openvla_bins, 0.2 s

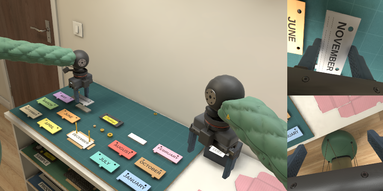R 174 175 737, -6 86 51, 64 43 -64, 110. L -308 12 1359, -6 86 51, 62 -37 69, 49. Camera 1606, 6 -86 -51

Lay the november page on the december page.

128 128 128 128 128 128 255 134 134 94 128 128 128 102
